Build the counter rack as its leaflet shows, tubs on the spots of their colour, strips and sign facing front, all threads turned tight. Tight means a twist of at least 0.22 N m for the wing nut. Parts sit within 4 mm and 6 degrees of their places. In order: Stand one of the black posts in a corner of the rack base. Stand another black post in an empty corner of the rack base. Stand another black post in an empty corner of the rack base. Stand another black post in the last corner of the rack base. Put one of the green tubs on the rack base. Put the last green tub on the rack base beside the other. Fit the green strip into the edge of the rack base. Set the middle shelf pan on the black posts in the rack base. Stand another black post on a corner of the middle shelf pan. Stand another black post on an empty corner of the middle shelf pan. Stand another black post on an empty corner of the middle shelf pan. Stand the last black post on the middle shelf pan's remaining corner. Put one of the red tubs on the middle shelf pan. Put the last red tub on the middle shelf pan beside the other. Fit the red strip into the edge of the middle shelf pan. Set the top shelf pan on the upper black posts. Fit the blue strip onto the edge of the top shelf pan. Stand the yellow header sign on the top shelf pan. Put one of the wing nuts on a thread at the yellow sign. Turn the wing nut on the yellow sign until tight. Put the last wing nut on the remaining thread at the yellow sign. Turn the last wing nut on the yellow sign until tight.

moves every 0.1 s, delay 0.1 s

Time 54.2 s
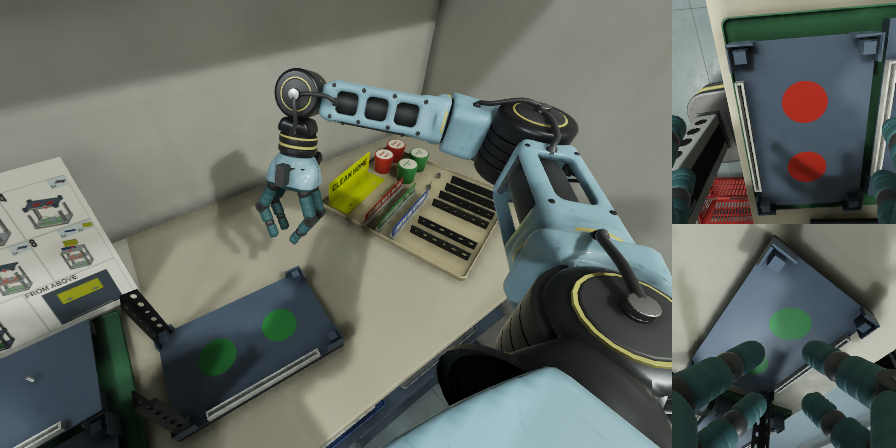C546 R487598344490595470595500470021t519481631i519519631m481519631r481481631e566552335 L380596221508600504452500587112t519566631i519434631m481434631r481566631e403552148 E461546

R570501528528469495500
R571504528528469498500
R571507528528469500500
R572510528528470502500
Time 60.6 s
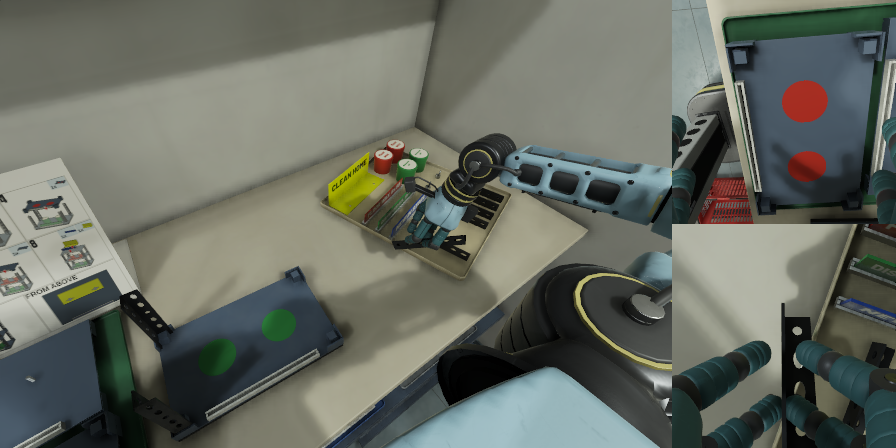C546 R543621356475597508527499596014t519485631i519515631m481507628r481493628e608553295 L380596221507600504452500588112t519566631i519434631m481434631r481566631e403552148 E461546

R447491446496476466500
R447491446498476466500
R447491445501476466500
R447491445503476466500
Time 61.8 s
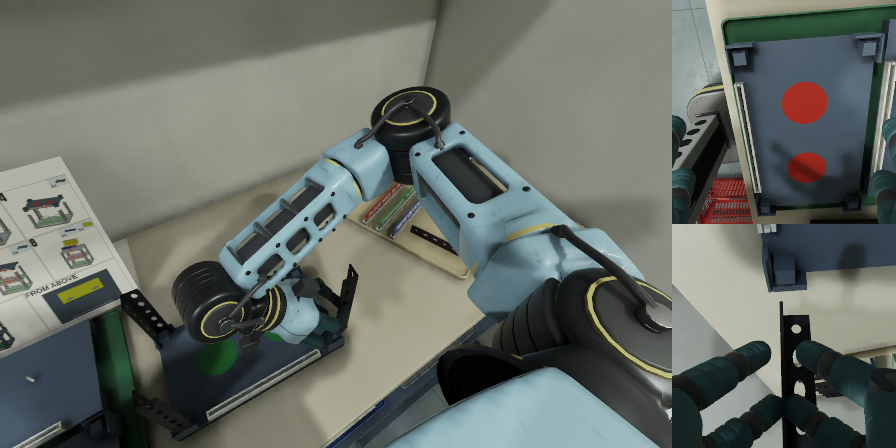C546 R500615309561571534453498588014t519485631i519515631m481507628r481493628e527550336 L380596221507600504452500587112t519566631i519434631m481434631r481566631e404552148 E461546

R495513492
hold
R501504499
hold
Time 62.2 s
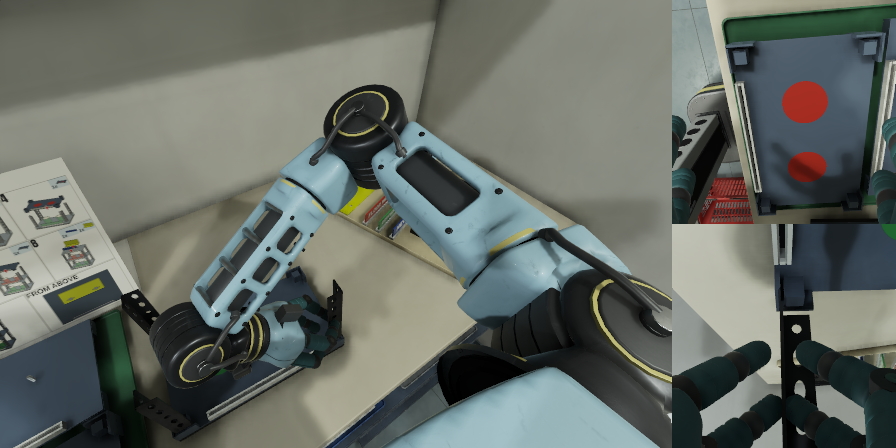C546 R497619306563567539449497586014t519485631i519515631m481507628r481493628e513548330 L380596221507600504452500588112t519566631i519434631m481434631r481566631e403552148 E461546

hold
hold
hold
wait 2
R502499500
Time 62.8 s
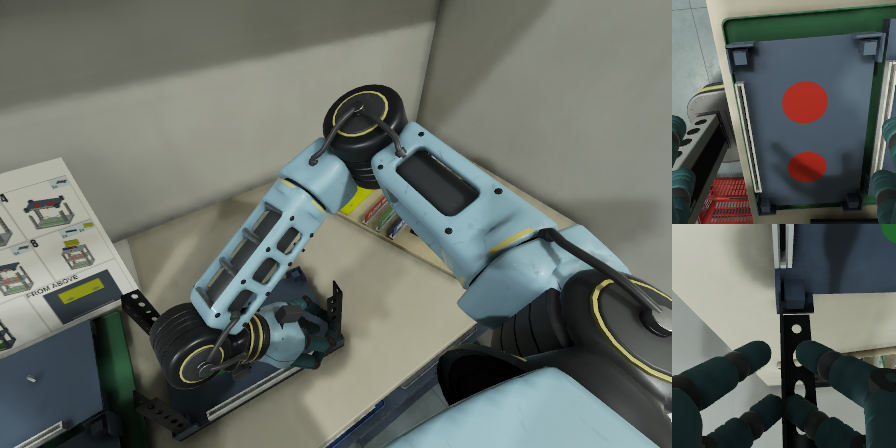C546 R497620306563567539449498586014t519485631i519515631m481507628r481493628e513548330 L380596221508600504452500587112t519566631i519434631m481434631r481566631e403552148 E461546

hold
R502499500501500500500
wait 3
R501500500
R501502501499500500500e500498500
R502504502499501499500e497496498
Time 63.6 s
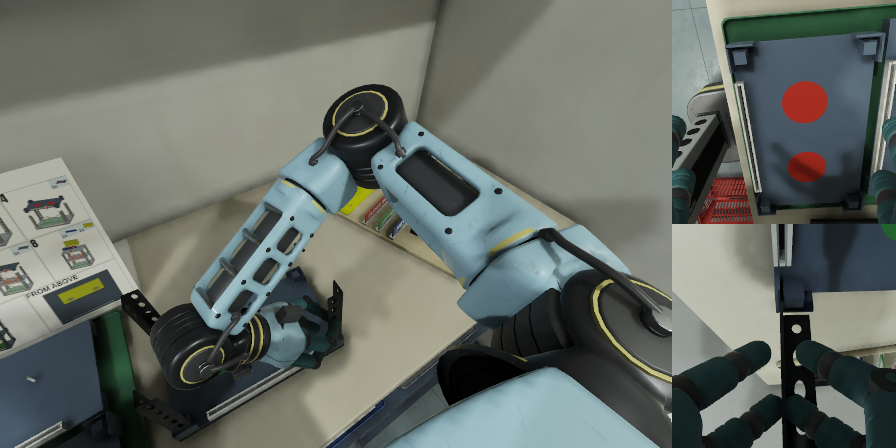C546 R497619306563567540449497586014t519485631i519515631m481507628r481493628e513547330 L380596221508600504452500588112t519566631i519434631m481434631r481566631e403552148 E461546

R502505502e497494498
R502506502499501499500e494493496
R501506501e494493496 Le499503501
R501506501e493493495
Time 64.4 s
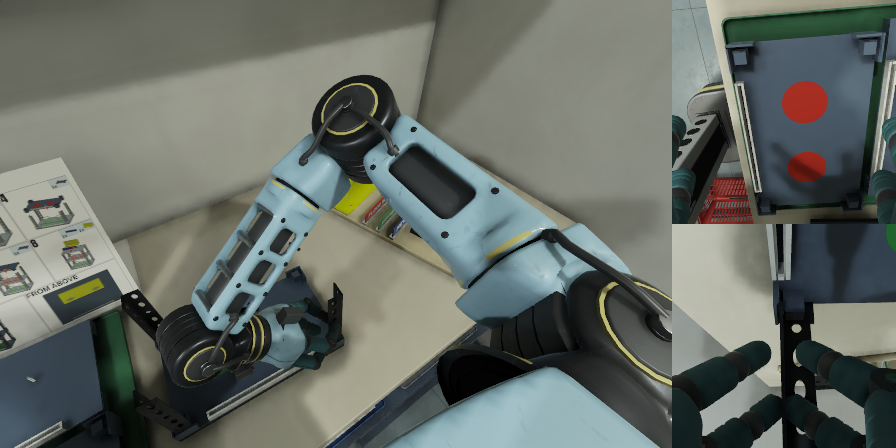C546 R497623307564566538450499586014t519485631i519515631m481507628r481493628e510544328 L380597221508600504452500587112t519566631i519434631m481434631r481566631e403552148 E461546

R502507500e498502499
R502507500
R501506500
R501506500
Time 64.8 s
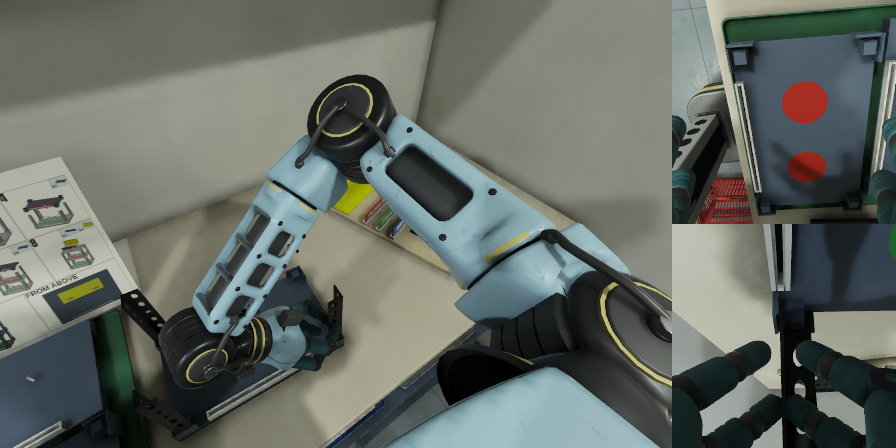C546 R497625307564567538450499586014t519485631i519515631m481507628r481493628e509544328 L380596221508600504452500588112t519566631i519434631m481434631r481566631e403552148 E461546

hold
hold
R502502500
hold
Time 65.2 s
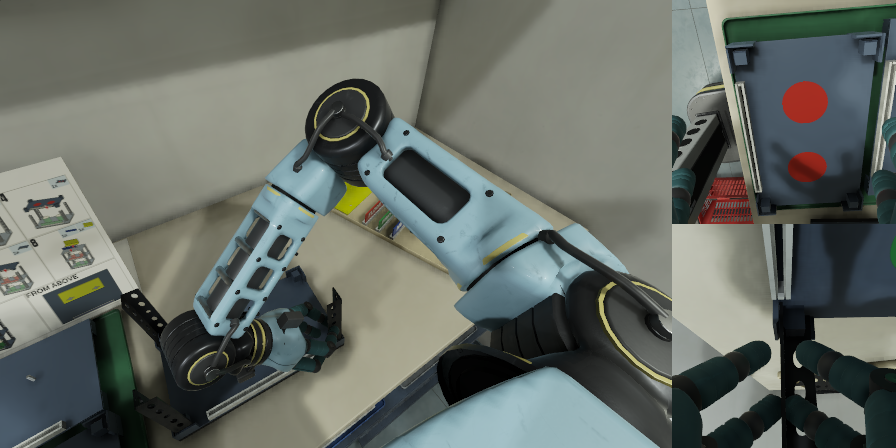C546 R497626307564566538450499586014t519485631i519515631m481506628r481493628e508545328 L380596221508600504452500588112t519566631i519434631m481434631r481566631e403552148 E461546

hold
Rm500494497r500506497
Rm500501500r500500501
Rt500498500i500502500m500502500r500498500
Rt500495500i500505500m500504500r500496500
Rt500496500i500504500
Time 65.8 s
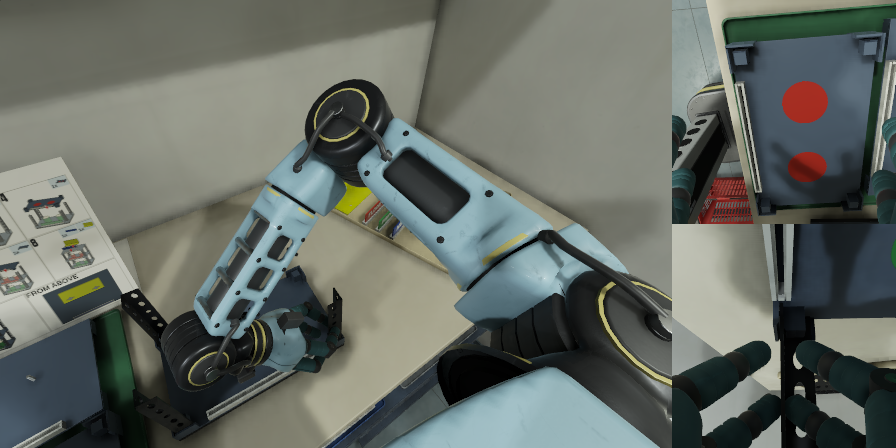C546 R497626307564567538450499586016t519484631i519516631m481508628r481491629e508545328 L380596221508600504452500588112t519566631i519434631m481434631r481566631e403552148 E461546

Rm500503500
Rm500504501r500496501
Rm500506502r500495502
Rm500506502r500494502
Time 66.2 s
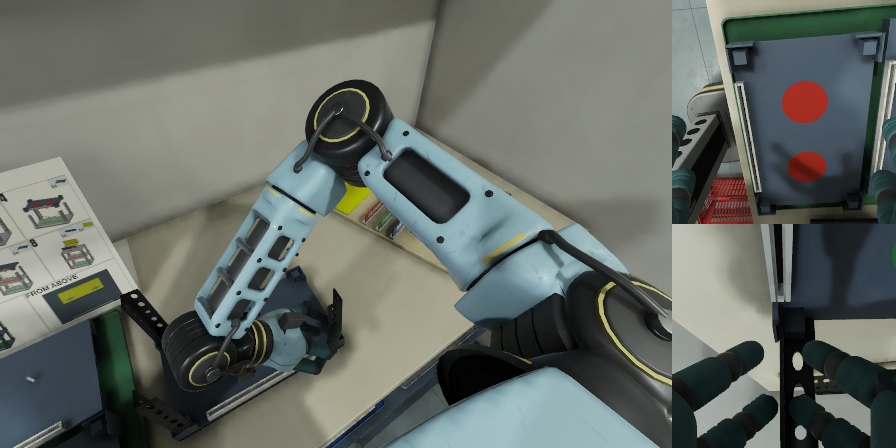C546 R497626307564567538450499586022t519481631i519519631m481511628r481488629e508545328 L380596221508600504452500588112t519566631i519434631m481434631r481566631e403552148 E461546

Rm500505502
R499497498m500504502r500497501
R494491496m500503501
R487479492r500498500
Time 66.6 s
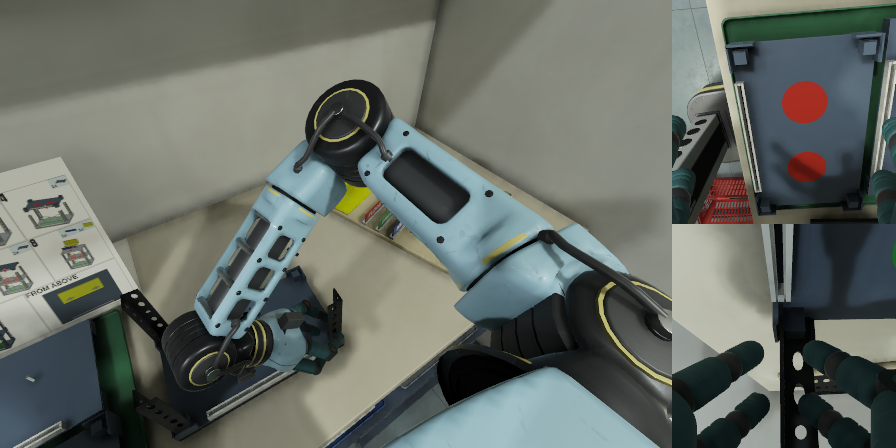C546 R497626307564567538450499586022t519481631i519519631m481517631r481483631e508545327 L380596221508600504452500587112t519566631i519434631m481434631r481566631e403552148 E461546

R480464487e488478488
R477448487500502501500r500499500e490460484
R478434491499507502500e499445483
R486437502498515505500e515449493
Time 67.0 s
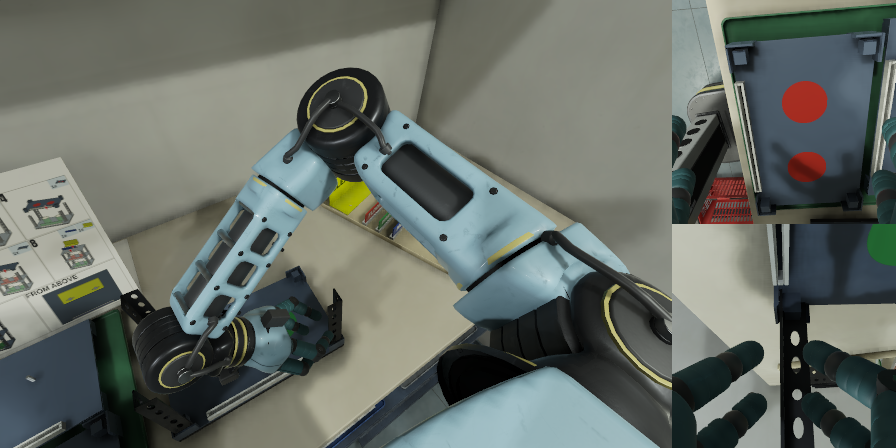C546 R492618304564567538450499587022t519481631i519519631m481519631r481481631e506540325 L380596221508600504452500588112t519566631i519434631m481434631r481566631e403552148 E461546

R496452516496524508500e534463507
R505471528496532511500
R511485536496537513500
R514491538498540514500
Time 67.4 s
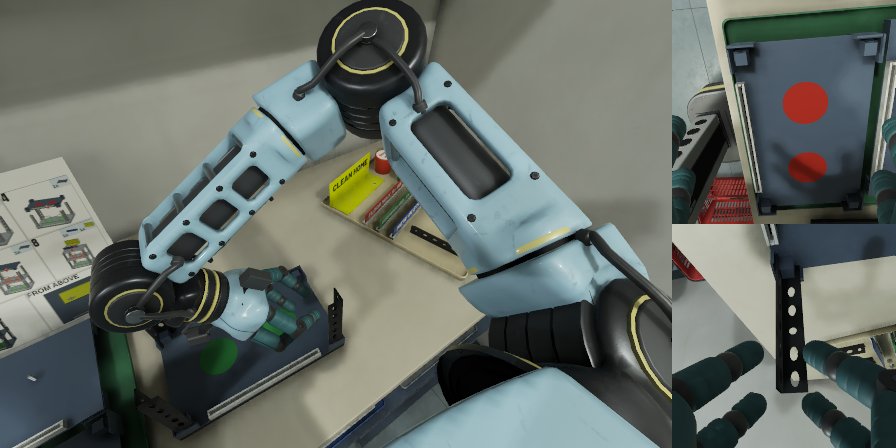C546 R489602307565572523468498595022t519481631i519519631m481519631r481481631e513527326 L380596221508600504452500587112t519566631i519434631m481434631r481566631e404553149 E461546

R515494538499540515500
R516495536501540515500
R518497535502540515500
R519498534504540514500
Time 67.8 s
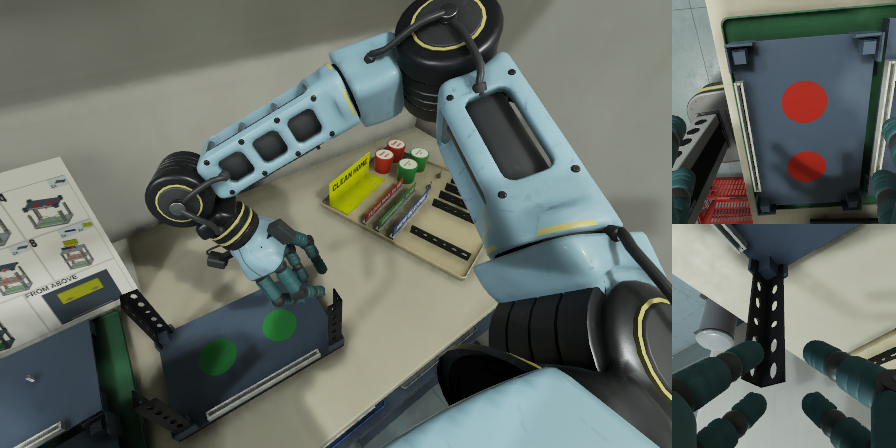C546 R492599317557582495510499599022t519481631i519519631m481519631r481481631e531526332 L380596221508600504452500588112t519566631i519434631m481434631r481566631e403552148 E461546

R520499533505540514500
R521499531507539513500
R521499530508539512500e559515498
R522500529510539511500e557521496
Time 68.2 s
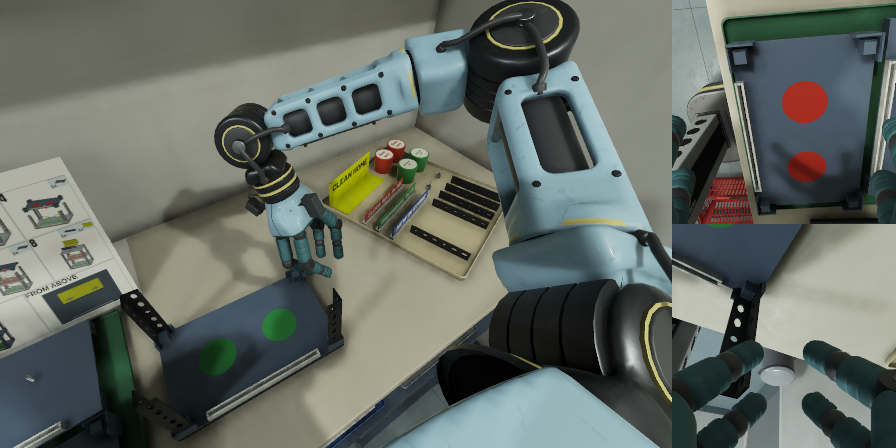C546 R498599328535591478555499584022t519481631i519519631m481519631r481481631e555530334 L380596221508600504452500588112t519566631i519434631m481434631r481566631e403552148 E461546

R523500528511540510500e555521492
R523501527512540509500e553522489
R524502525513540508500
R524503524514539507500
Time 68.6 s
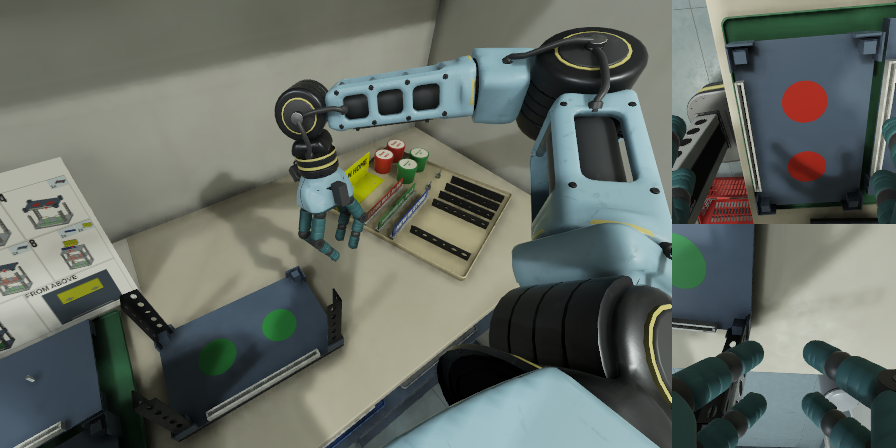C546 R503600336517596477581499558022t519481631i519519631m481519631r481481631e568535332 L380596221508600504452500588112t519566631i519434631m481434631r481566631e403552148 E461546

R524503523514539505500
R525504522515539503500
R525504522515540502500
R525505521515540500500
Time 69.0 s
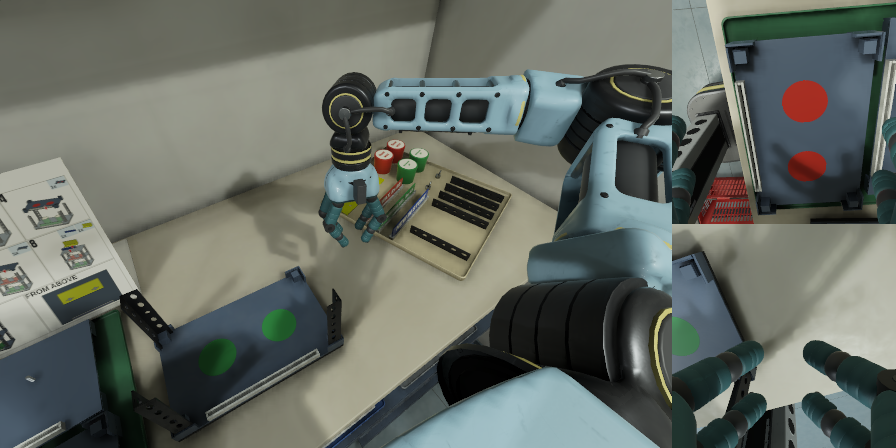C546 R511601344502599489599499515022t519480631i519519631m481519631r481481631e583543326 L380596221508600504452500588112t519566631i519434631m481434631r481566631e403552148 E461546

R526505520515540499500
R527506519515539497500
R527506518515539495500
R527507517514539494500
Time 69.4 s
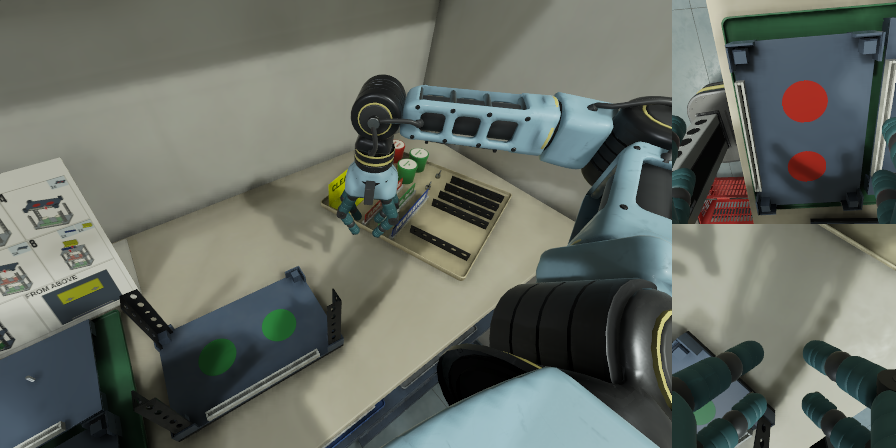C546 R517602350501600502597500478022t519480631i519519631m481519631r481481631e588547322 L380596221508600504452500588112t519566631i519434631m481434631r481566631e403552148 E461546

R527507517514540492500
R528508516513540491500
R528509516512540489500
R529510515511540488500
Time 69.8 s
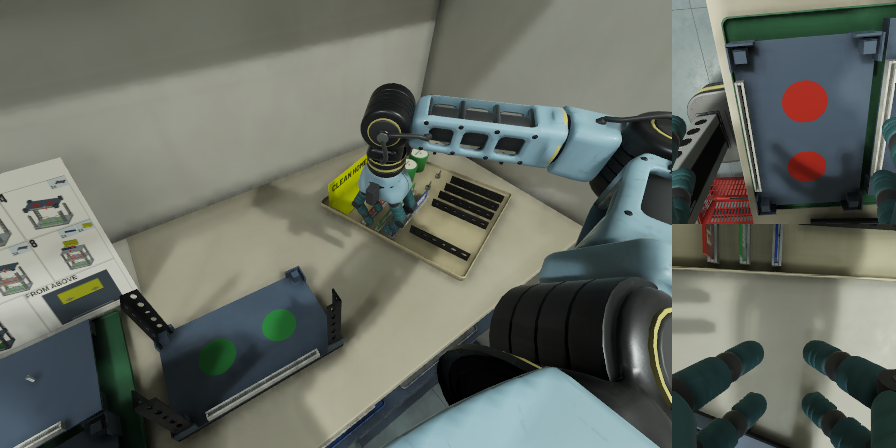C546 R527605357513598515577500436022t519480631i519519631m481519631r481481631e591550320 L380596221508600504452500588112t519566631i519434631m481434631r481566631e403552148 E461546

R530510514510540487500
R531511514509540486500
R531511513507539486500
R531511513505539485500
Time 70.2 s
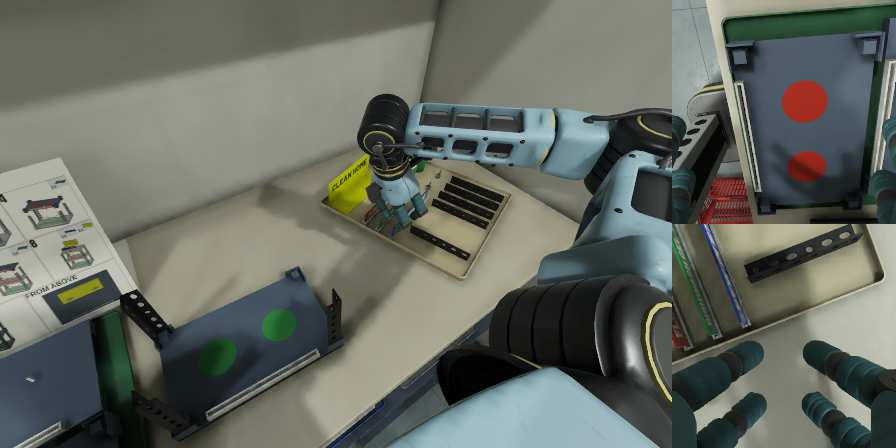C546 R535608361530594516548500412022t519480631i519519631m481519631r481481631e589549322 L380596221507600504452500588112t519566631i519434631m481434631r481566631e403552148 E461546

R532512513504539485500
R533513512502540484500
R535514511501540484500
R536514510499540484500
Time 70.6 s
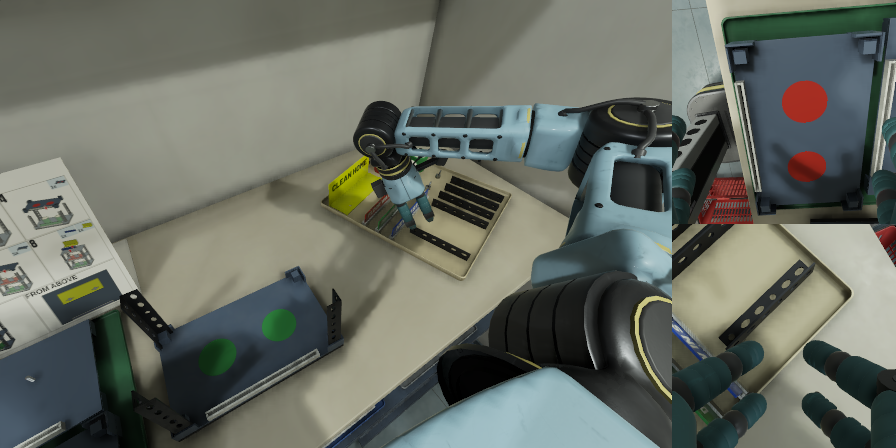C546 R546612365550587501502500400022t519480631i519519631m481519631r481481631e582548327 L380596221507600504452500588112t519566631i519434631m481434631r481566631e403552148 E461546

R537515509497539484500
R536514508496538485500
R533514508496535487500
R528511506496529490500
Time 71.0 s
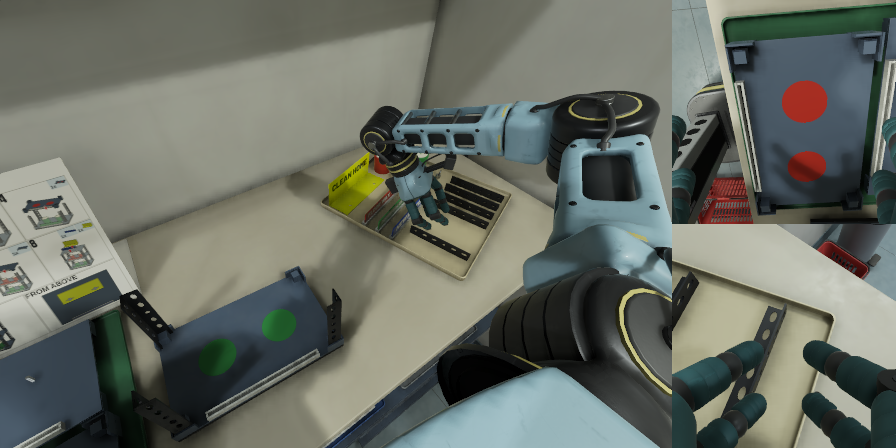C546 R556616367558578478466499406022t519480631i519519631m481519631r481481631e577548330 L380596221507600504452500587112t519566631i519434631m481434631r481566631e403552148 E461546

R522509505497522492500
R515505503498515495500
R509503501
hold
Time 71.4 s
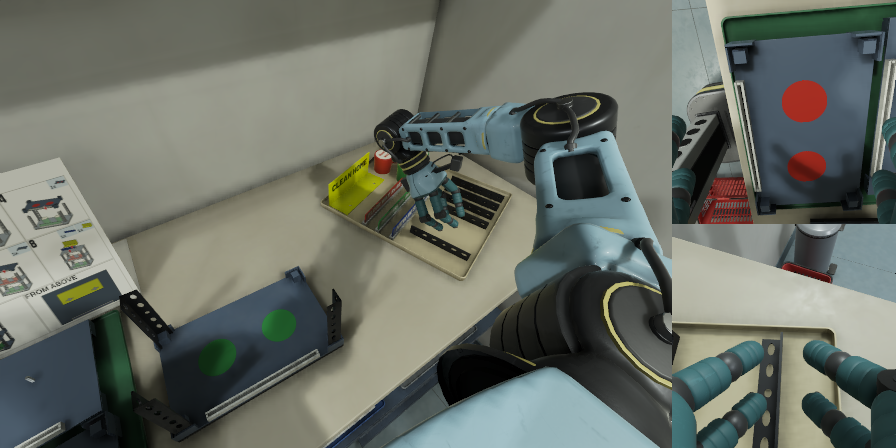C546 R564619369557571459441500419022t519480631i519519631m481519631r481481631e572550332 L380596221507600504452500588112t519566631i519434631m481434631r481566631e403552148 E461546

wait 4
R500499499
hold
hold
R500502499t500503499i500497499m500497499r500503499
R500506499t500509497i500487496m500487496r500513496
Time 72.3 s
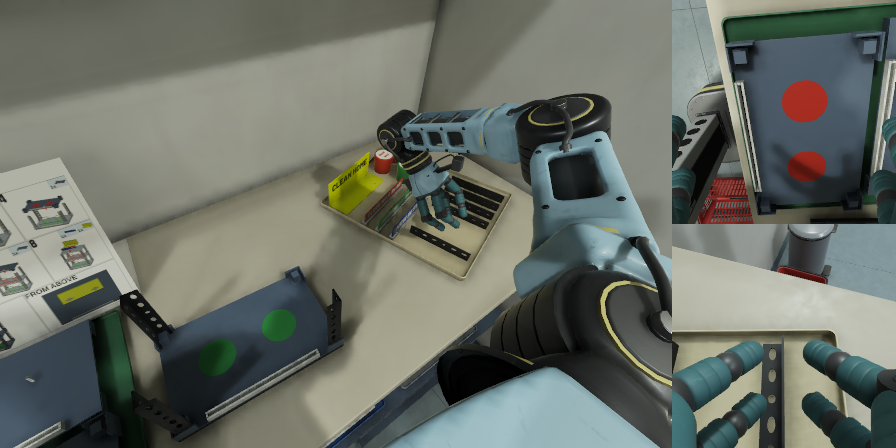C546 R565619369556571457439501421022t519480631i519519631m481519631r481481631e571551333 L380596221507600504452500588112t519566631i519434631m481434631r481566631e403552148 E461546

R501512499t500503499i500495499m500495499r500504499
R502519499t500509497i500486495m500486495r500514495
R502526499t500500501i500499500m500499500r500501500
R503532499500500501500t500506498i500491497m500491497r500509497
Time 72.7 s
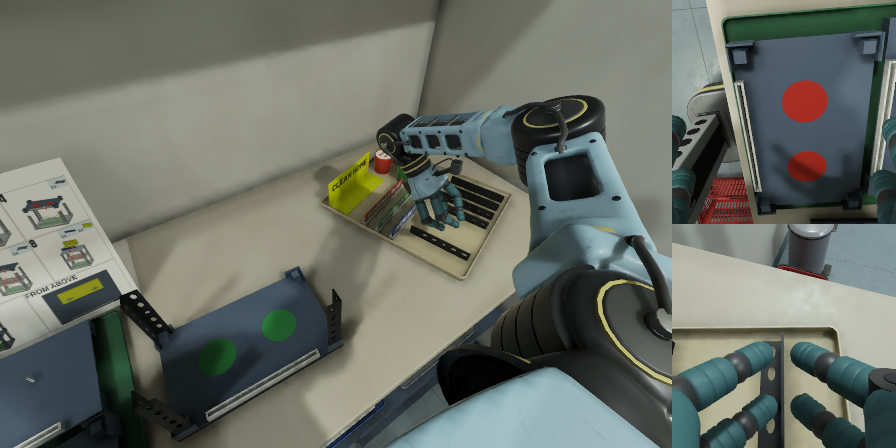C546 R565622369557570457439500421007t519487629i519511629m481511629r481489629e570552333 L380596221507600504452500588112t519566631i519434631m481434631r481566631e403552148 E461546

R502532499t500496502i500508503m500508503r500493503
R501529499500500501500t500496502r500493503
R501523499
R501516499i500504502
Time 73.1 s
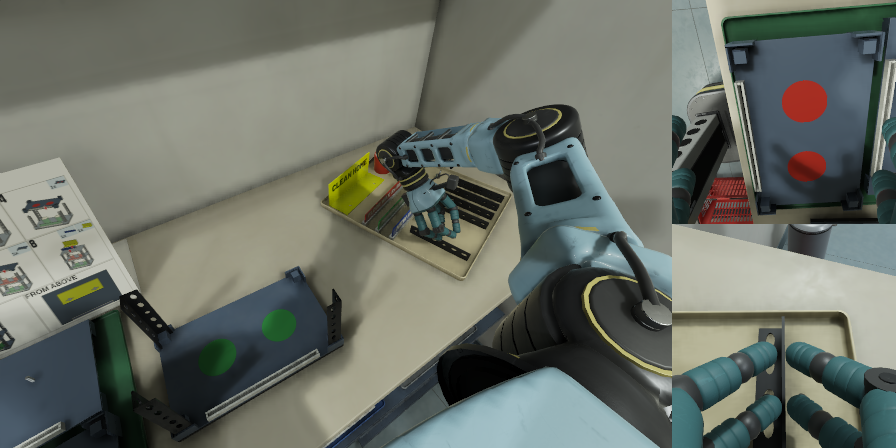C546 R565632369556570456439500421008t519487630i519511629m481511629r481489629e567555334 L380596221507600504452500588112t519566631i519434631m481434631r481566631e403552148 E461546

Rm500501501r500498501
hold
R500501499
hold
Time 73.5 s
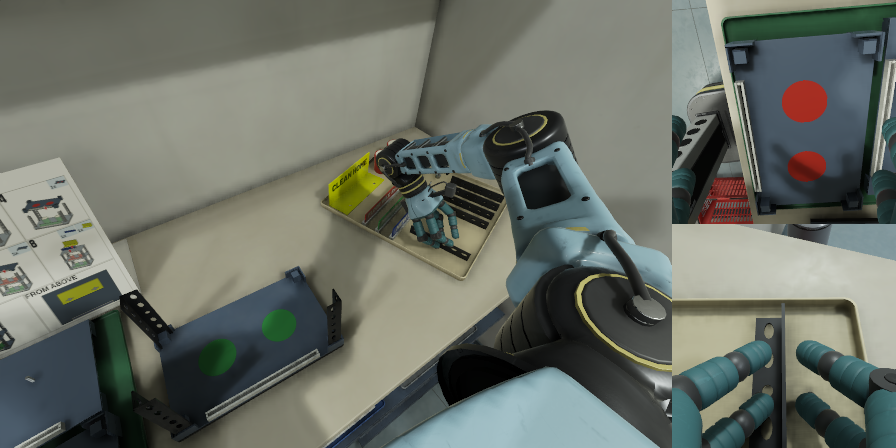C546 R565636369556571457439500421014t519485631i519515631m481515631r481485631e565557335 L380596221507600504452500588112t519566631i519434631m481434631r481566631e403552148 E461546

hold
Rm500487495r500513495
hold
Rm500487495r500513495
Rm500488494r500512494
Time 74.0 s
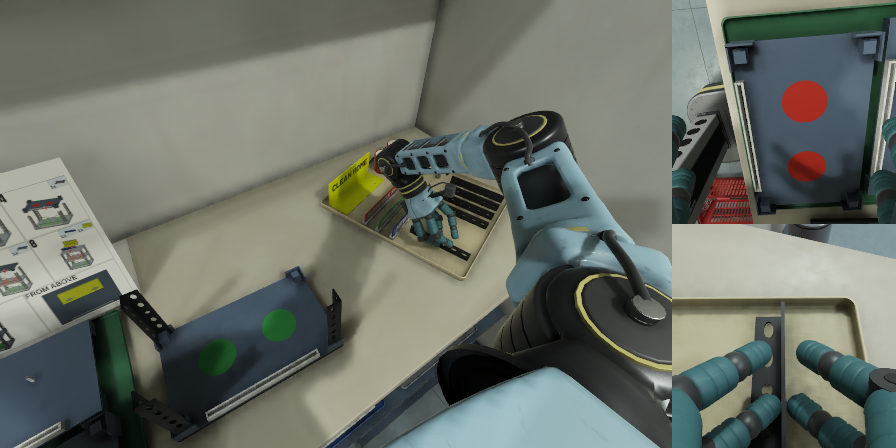C546 R565636369556571457439500421014t519485631i519515631m481508629r481492629e565557335 L380596221507600504452500588112t519566631i519434631m481434631r481566631e403552148 E461546

Rm500488494r500512494
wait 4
R500492499
R500483499500499500500
R496469498501494502500
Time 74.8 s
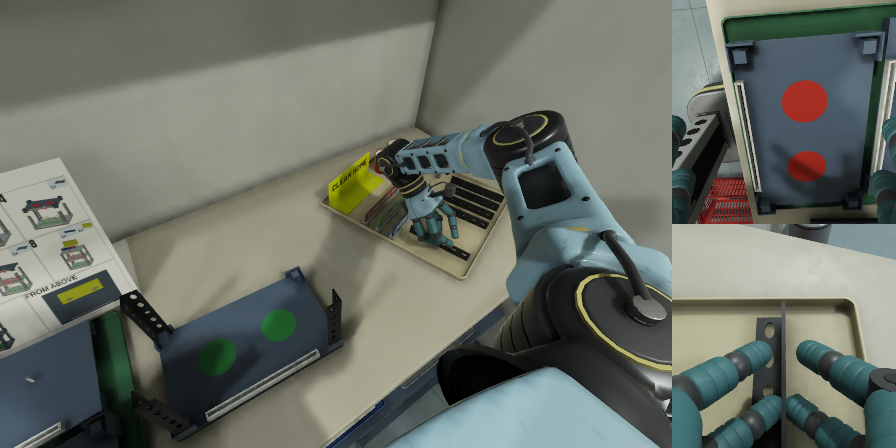C546 R565634369556571457439500421014t519485631i519515631m481507628r481493628e566556334 L380596221507600504452500588112t519566631i519434631m481434631r481566631e403552148 E461546

R492460496503488504500e524477491 Le499501501
R484461493504479507500
R479469491505471509500
R475478489505466512500
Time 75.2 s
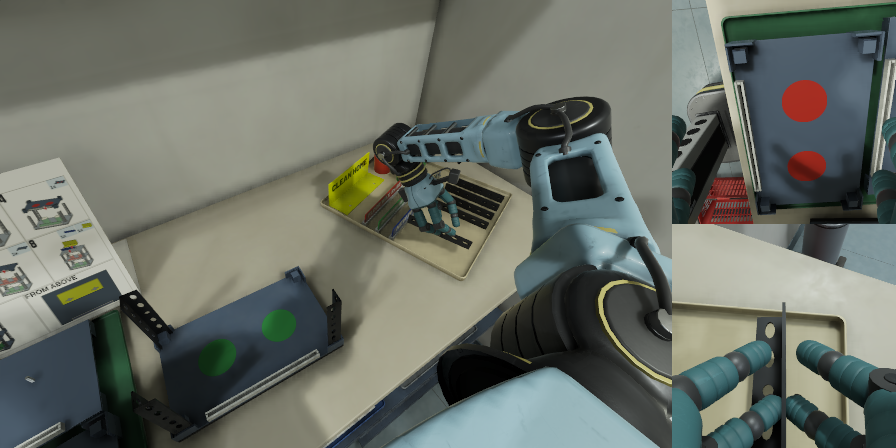C546 R562625368558574467450500413014t519485631i519515631m481507628r481493628e572551332 L380596221507600504452500588112t519566631i519434631m481434631r481566631e403553148 E461546

R474483489504463513500
R473485489503462514500
R473486490502462514500
R473487490500462514500
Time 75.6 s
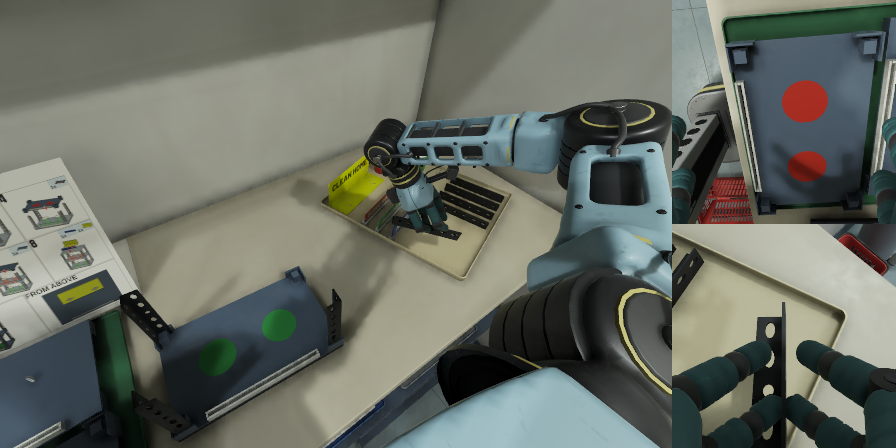C546 R553619366554584496492500400014t519485631i519515631m481507628r481493628e583550326 L380596221508600504452500588112t519566631i519434631m481434631r481566631e403553148 E461546

R474488490499462514500
R474489490497462514500
R474490491496462514500
R474490491494462514500
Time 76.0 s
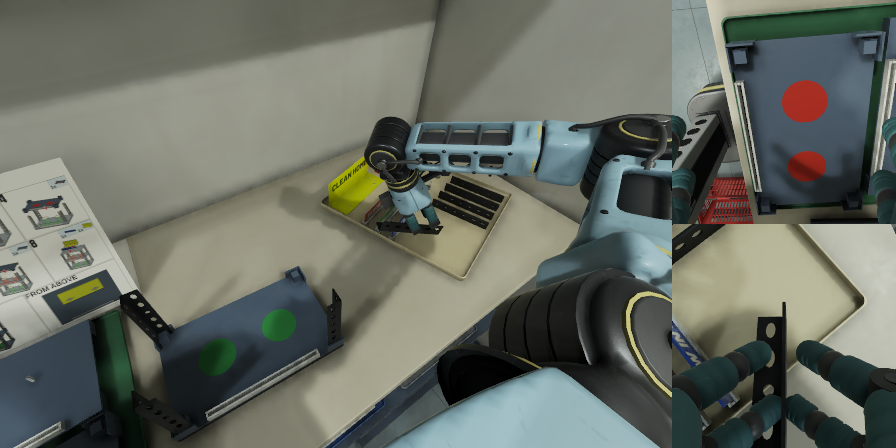C546 R546616364541590511528500404014t519485631i519515631m481507628r481493628e588551322 L380596221508600504452500588112t519566631i519434631m481434631r481566631e403553148 E461546

R475490492493462514500
R475491492492462513500
R475491492491462512500
R474492492490462511500
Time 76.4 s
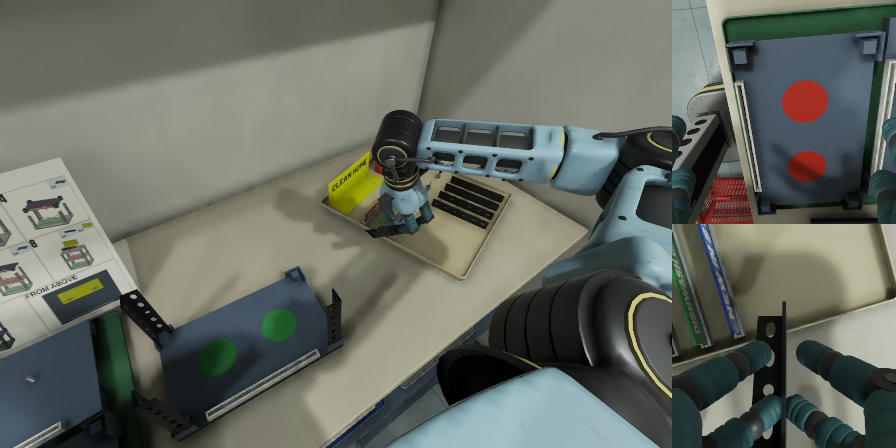C546 R537614362522596517563499423014t519485631i519515631m481507628r481493628e593553318 L380596221508600504452500588112t519566631i519434631m481434631r481566631e403553148 E461546

R474493492489461510500
R474493492488461509500
R474494493488462508500
R473494493487462506500
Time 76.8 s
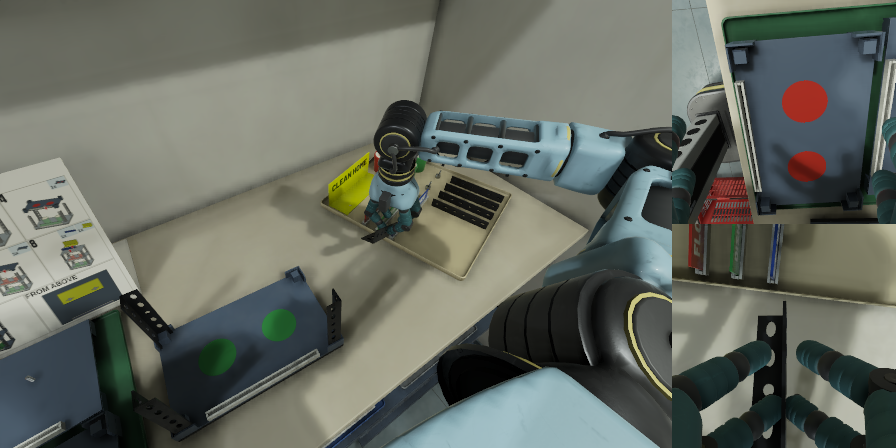C546 R528612359505599510591499459014t519485631i519515631m481507628r481493628e593552318 L380596221507600504452500588112t519566631i519434631m481434631r481566631e403553148 E461546

R473494493486462505500
R473495493486462503500
R473496493486462502500
R472496493486461501500e466484523
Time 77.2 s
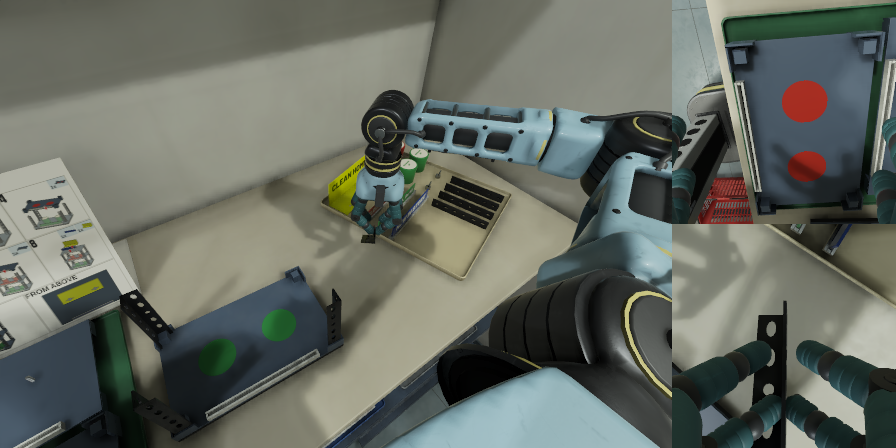C546 R520611357500600498600499493014t519485631i519515631m481507628r481493628e589550322 L380596221507600504452500588112t519566631i519434631m481434631r481566631e403553148 E461546

R471497493486461499500
R471497493486461498500
R471497493486462496500
R471498492487462495500
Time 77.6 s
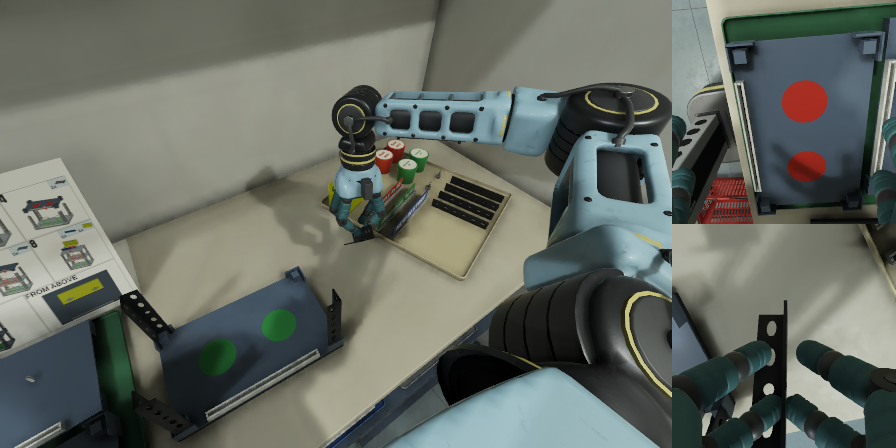C546 R512610355506599484594500533014t519485631i519515631m481507628r481493628e578546329 L380596221507600504452500588112t519566631i519434631m481434631r481566631e403553148 E461546

R471498492487462494500
R471500491488462492500
R471500491489462491500e440492512
R471501491491462490500e439492508
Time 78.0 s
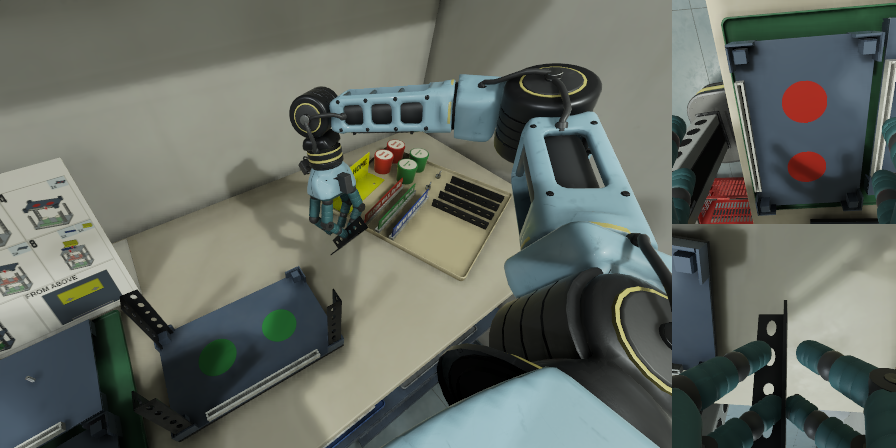C546 R503610353521595475574501568014t519485631i519515631m481507628r481493628e563543335 L380596221507600504452500588112t519566631i519434631m481434631r481566631e403553148 E461546

R471501491492462489500e438493504
R471501490493461488500
R471502490494461488500
R471503490496461487500
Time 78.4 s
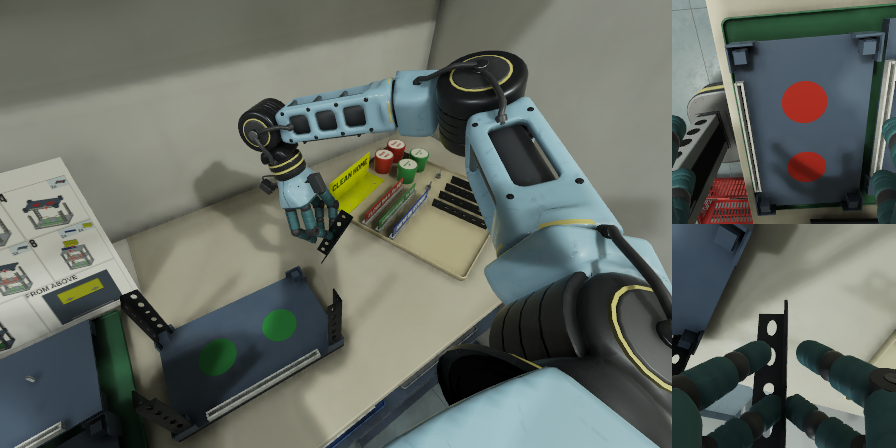C546 R495610350542589480541501591014t519485631i519515631m481507628r481493628e544541337 L380596221507600504452500588112t519566631i519434631m481434631r481566631e403553148 E461546

R471504490497462487500
R472505489499462486500
R472506489500462486500
R472506489502462486500
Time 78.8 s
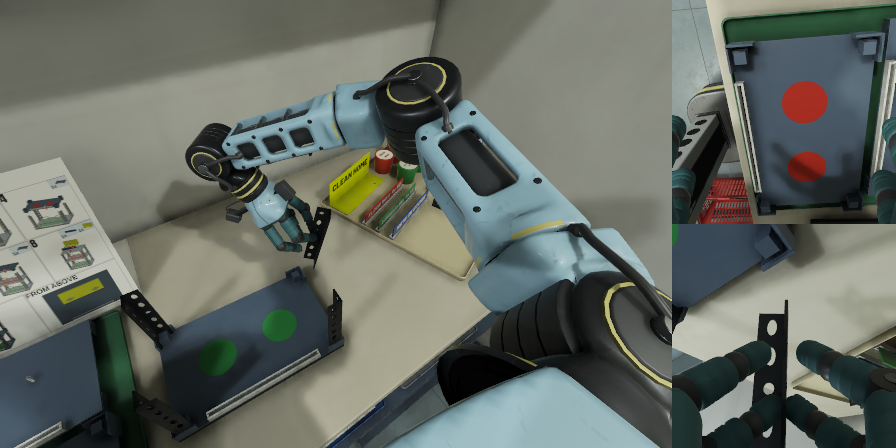C546 R486611348559581497502502600014t519485631i519515631m481507628r481493628e527542335 L380596221507600504452500588112t519566631i519434631m481434631r481566631e403553148 E461546

R473506489503462486500
R475509490504465487500
R479512491504469489500
R486517494503478493500
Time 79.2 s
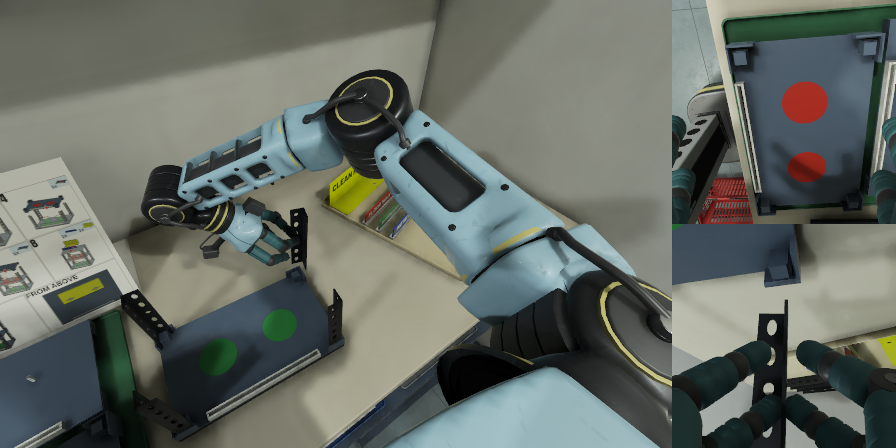C546 R478613346566571524464502593014t519485631i519515631m481507628r481493628e513544330 L380596221508600504452500588112t519566631i519434631m481434631r481566631e404553148 E461546

R492519496502486496500
R497516498
hold
hold
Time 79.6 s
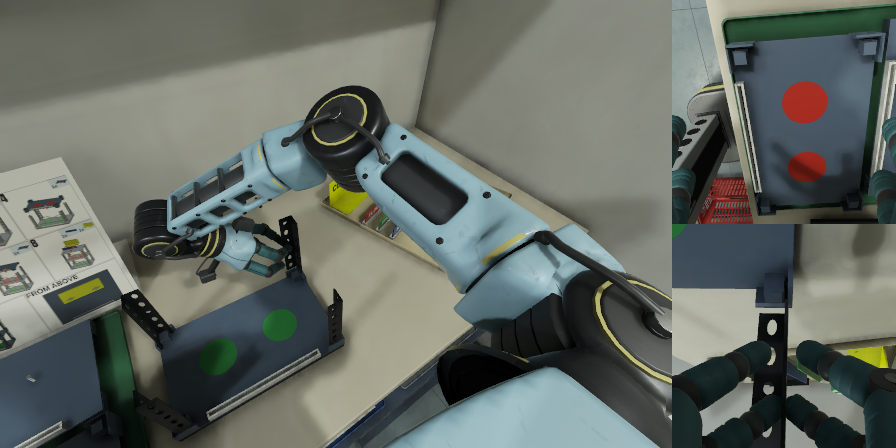C546 R475618345565567536450502587014t519485631i519515631m481507628r481493628e507546327 L380596221508600504452500587112t519566631i519434631m481434631r481566631e404553148 E461546

hold
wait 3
R502499500
R503499501
hold
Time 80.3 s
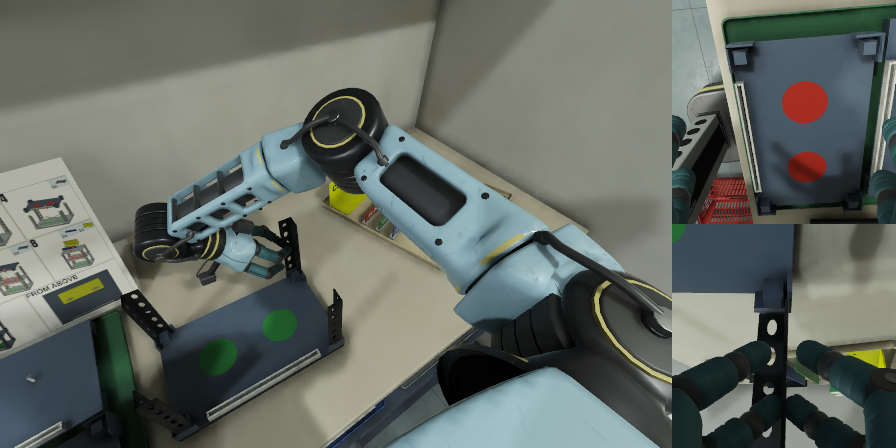C546 R474619345565567536450502586014t519485631i519515631m481507628r481493628e507547327 L380596221508600504452500588112t519566631i519434631m481434631r481566631e404553148 E461546

hold
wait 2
R501500499
R502502499499501499500
R502504500499502498500
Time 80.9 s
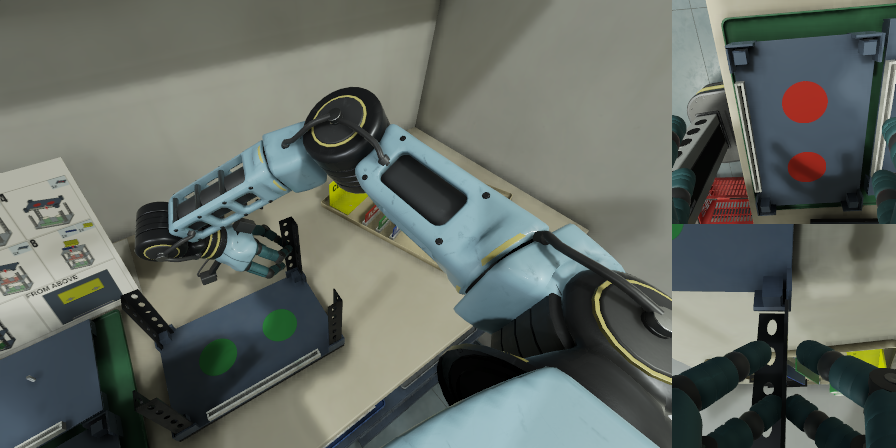C546 R475619345565567536450502586014t519485631i519515631m481507628r481493628e507547327 L380596221508600504452500588112t519566631i519434631m481434631r481566631e404553148 E461546

R503506500
R502507500
R502507500
R502507500
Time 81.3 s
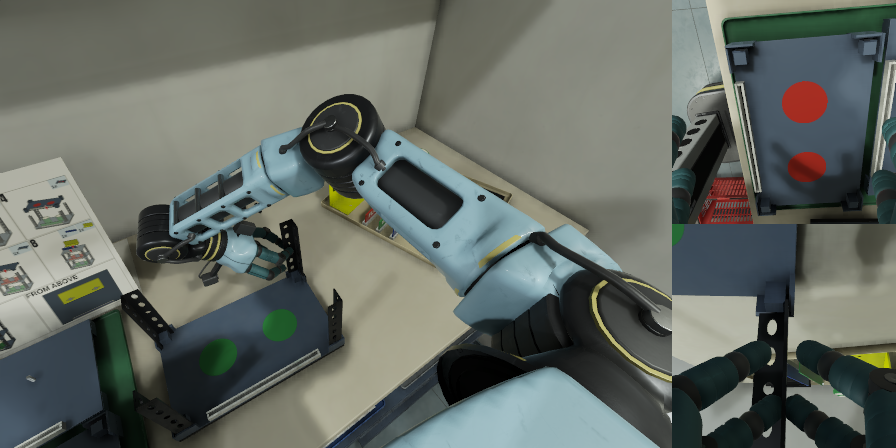C546 R475621345567566534451504587014t519485631i519515631m481507628r481493628e506549326 L380596221508600504452500588112t519566631i519434631m481434631r481566631e404553148 E461546

R502507500
R502508500
R501508500
R501508500
